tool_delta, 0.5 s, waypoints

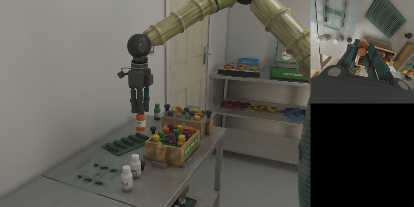R -61 360 1091, -1 100 -1, 47 1 88, 24. Base. Camera 1399, 0 30 95, 100 1 0

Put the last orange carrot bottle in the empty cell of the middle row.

R411538527499499501496 B500500500
